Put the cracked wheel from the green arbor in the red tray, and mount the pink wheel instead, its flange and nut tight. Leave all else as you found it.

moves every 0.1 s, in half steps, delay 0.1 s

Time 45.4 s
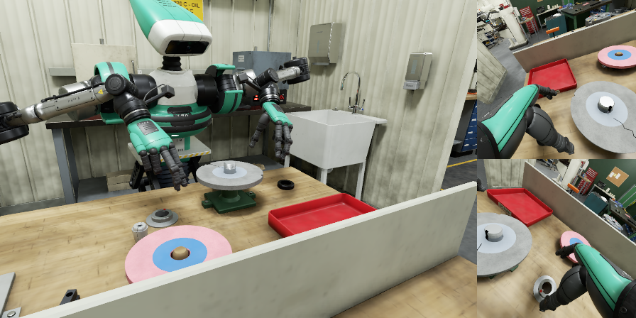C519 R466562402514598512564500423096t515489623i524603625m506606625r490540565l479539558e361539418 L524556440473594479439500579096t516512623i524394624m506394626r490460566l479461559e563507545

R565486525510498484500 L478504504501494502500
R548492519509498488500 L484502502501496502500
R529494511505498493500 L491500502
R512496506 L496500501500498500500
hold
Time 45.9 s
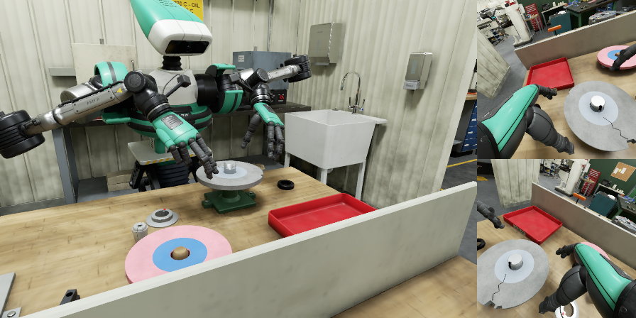C519 R481558408525594522566500424096t515488623i524606624m506606625r490540566l478539559e372543413 L519557440474594478435500576096t516512623i524394624m506394626r490460566l479461559e562505541

hold
R500500500
hold
R500500500502500499500
Li498500500m500510500
Li495500500m499532492
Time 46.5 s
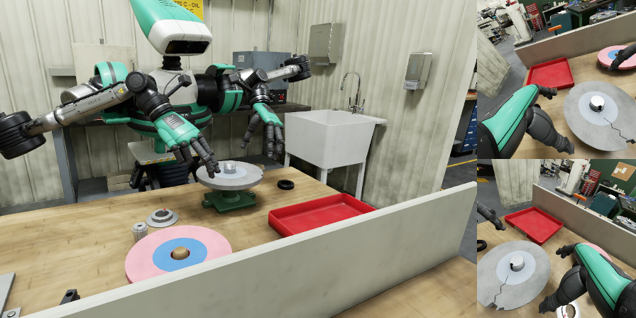C519 R481558408526594523565500424096t515488623i524606624m506606625r490540566l478539559e372543414 L519557440474594478434500575096t516512623i524394624m506396626r490460566l479461559e562504541

Li493500500m499554471
Li493500499m500550457
Lm501529461
Lm501510476
Li499497499m501502490
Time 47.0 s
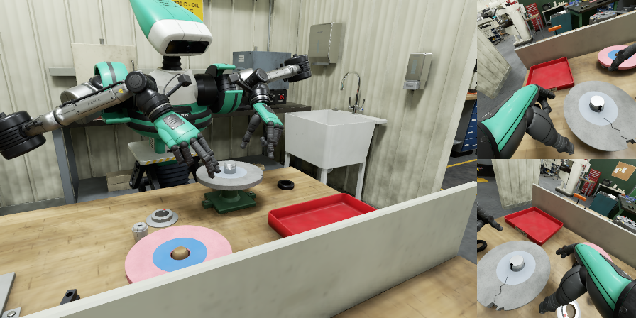C519 R481558408526594523565500424096t515488623i524606624m506606625r490540566l478539559e372543414 L519557440474594478434500575070t515512623i515398625m506456580r490460566l479461559e562504541

Lm500501495
hold
Ri499500500m500497501
Ri496500500m499481498
Ri493500499m499453484
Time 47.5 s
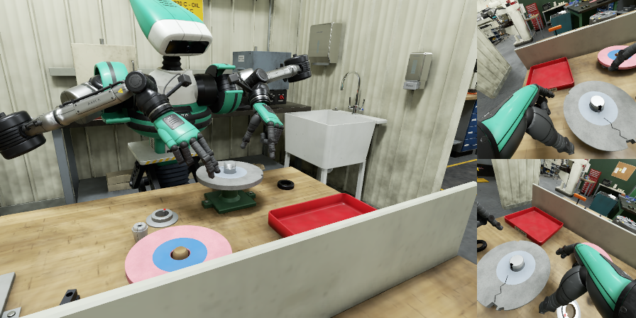C519 R481558408526594523565500424096t515488623i523606624m506601625r490540566l478539559e372543414 L519557440474594478434500575071t515512623i515395624m506457575r490460566l479461559e562505541

Ri492500499m500443459
Rm501458454
Rm501483465
hold
hold
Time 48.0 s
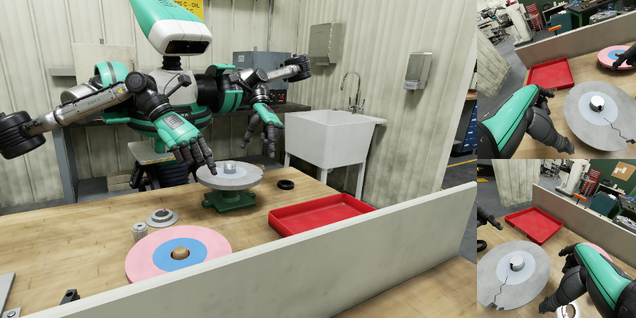C519 R481558408526594523565500424072t515488623i515606623m506544575r490540566l478539559e372543414 L519557440474594478434500575071t515512623i515395624m506457575r490460566l479461559e562505541

hold
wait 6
R501508502498500501500 L497508500502500499500
R502518503497500502500 L496518498502500496500
R504534505497500505500 L495532497503500495500
R504544505495500507500 L491544495505500493500
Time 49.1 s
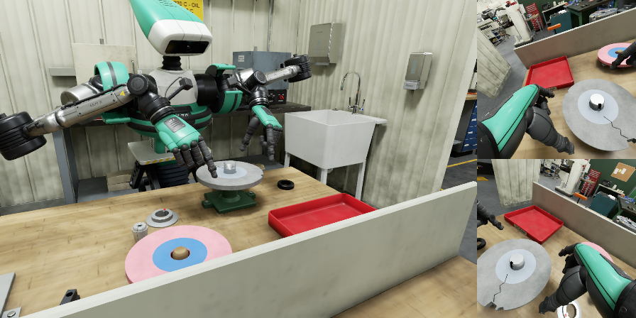C519 R482561409525595521565500424072t515488623i515606623m506544574r490540566l478539559e372544414 L519560440476595479434500576071t515512623i515394624m506457575r490460566l479461559e562504540

R507544505495500507500 L489544493505500493500e497498464
R508536507 L488534491505500496500e497492470
R510520510498500501500 L487520490
R514508515498500501500 L486508488
R517500515 L485502487
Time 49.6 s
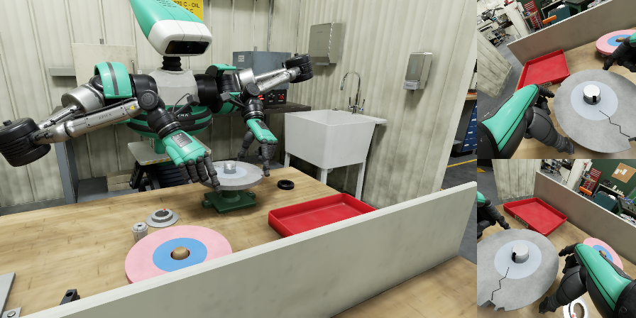C519 R484570411521596518566500424072t515488623i515606623m506544574r490540566l478539559e376548414 L515569437479596482435500576071t515512623i515394624m506457575r490460566l479461559e562504530

R517500515 L483500488
R514500512 L483498488
R511500511i502499501 L486498488
R509500511t504502501 L488498491t505498501i503502501
R507500509t507502502i505497502 Lt508497502i505503502
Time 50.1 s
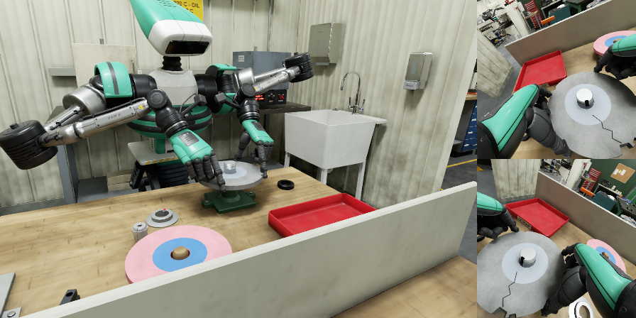C519 R487570413520596518565500424076t509486622i511609622m506544574r490540566l478539559e379549413 L513569435479596482434500575075t508515621i511392622m506457575r490460566l479461559e561503525

Rt509503502i506495503 Lt510497502i506504502
Rt510504502 Lt512496503i507505503
Rt511505503i507494503 Lt514495503i508506503
Rt512506502i508493503 Lt514494503i508506503
R507500509t512507503i508492503 L491498495t515493503i508507503
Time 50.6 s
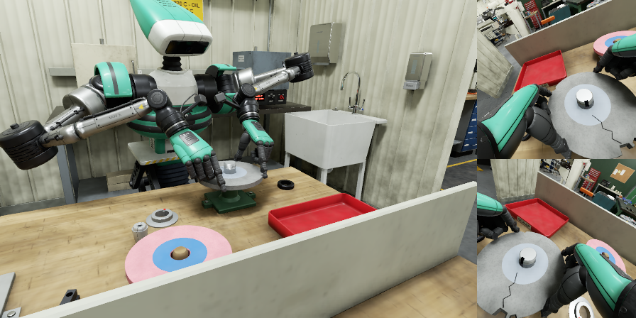C519 R487570413520596517565500424077t510484621i513608622m506544574r490540566l478539559e379549413 L513569435479596483434499575076t510515621i513392622m506457575r490460566l479461559e561503526

Rt513508503i508492503 Lt516492503i508507503
Rt514509504
R507498512t514510504i508492503 L488496494t517491503i508508503
R507496512t515510504i508490504 L488494494t517490504i508508504
R507494512t516511504i508488505 L488492494t518490504i508509504
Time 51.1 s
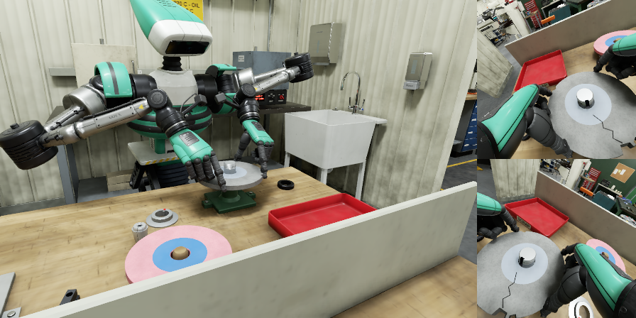C519 R487570413520596518565501424076t511485622i514608622m506544574r490540566l478539559e379549413 L513569435479596483434499575076t511515622i514392622m506457575r490460566l479461559e561503526

R509490511i508486505 L488488494t519489504
R510488513t517512504i508484505 L488486494i509511504
R508484514i507484505 L488482491t520488504
R507482515t518514504 L488480491t520487504i509512504
R508484514t518515504 L487480493t520486504
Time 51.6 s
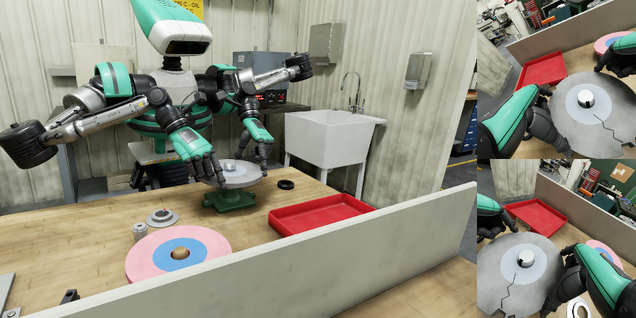C519 R486568412520596517564500424076t513484622i515607623m506544574r490540566l478539559e380548412 L514567435479596483434499575076t512516621i515393623m506457575r490460566l479461559e561503527

R508488514t518515504 L487484493t521485504i508512504
Rt518515504 L485488491t521484504i507513504
Rt518516504 Lt521484504i507514504
Rt519517504 Lt522483504i507516505
hold
Rt519518505 Lt523482504
Lt523481504
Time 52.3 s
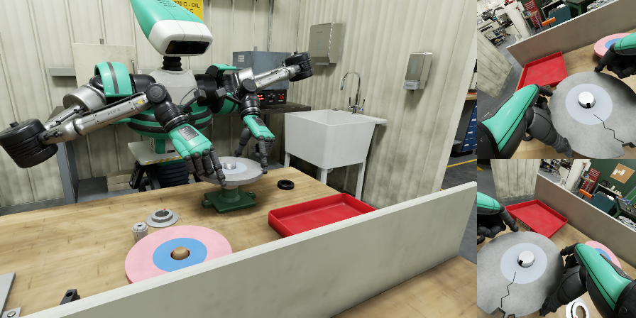C519 R486567412520596517565500424076t513485622i515607623m506544574r490540566l478539559e380548412 L514566435479596483434499575076t513515622i515393623m506457575r490460566l479461559e561502527

Rt519519505
Ri507484505 Lt523480504
R511494514t520520505 L485492491t523479505
R511490514 L485488491
R511484514t520521505 L485480491
R511476514t520521505i507483505 L485472491
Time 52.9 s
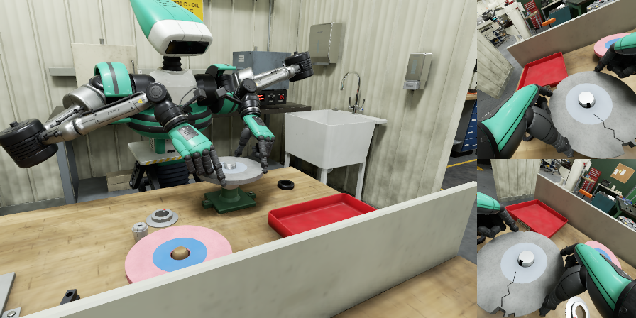C519 R486566412520596518565501424075t513486622i515608623m506544574r490540566l478539559e380547412 L514565436480596483434499575075t513515622i515392623m506457575r490460566l479461559e561502527

R513466513e518486491 L487464490t523479505
R517460509t521522504 L492458486t524478505
R528460503500500497500 L503458478497504500500
R542466495500502497500t522524504 L520464467t523476505e496490498
R557478488502504499500t523522504 L536476459498506501500t521476505e496496495
